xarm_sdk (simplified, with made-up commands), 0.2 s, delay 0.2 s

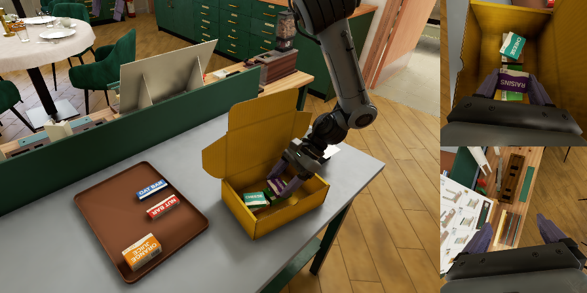R 572 -22 369, 20 46 -86, 95 -30 6, 94. L -105 486 55, 54 30 -78, 49 -87 0, 60. Base. Camera -7 1041 628, 10 -77 -63, -99 -13 0
right.set_servo_cartesian([571.5, -22.0, 369.3, 176.0, -29.9, 74.6])
right.set_gripper_position(850)
left.set_servo_cartesian([-105.2, 485.6, 54.7, 179.7, -38.3, 29.5])
left.set_gripper_position(544)
base.move(0.0, 0.0, 0.0)

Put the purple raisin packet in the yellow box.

right.set_servo_cartesian([571.5, -22.2, 369.2, 176.0, -29.9, 74.6])
left.set_servo_cartesian([-106.5, 485.8, 52.4, 179.8, -38.2, 29.4])
left.set_gripper_position(643)
base.move(0.1, -0.1, 0.0)
